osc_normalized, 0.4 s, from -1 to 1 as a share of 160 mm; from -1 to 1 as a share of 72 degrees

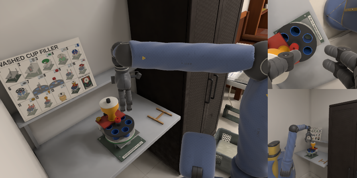R 419 207 320, -2 7 -100, -100 -10 1, 43, tips 0 -33 176, 15 32 178, -15 32 177. Base. Camera -269 180 838, 84 -3 -54, -10 -99 -10

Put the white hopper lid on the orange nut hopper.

[-0.056, -0.042, 0.008, 0.000, 0.000, 0.000, 0.42, 0.000, 0.000, 0.000, 0.000, 0.000, 0.000, 0.000, 0.000, 0.000, 0.000, 0.000, 0.000]
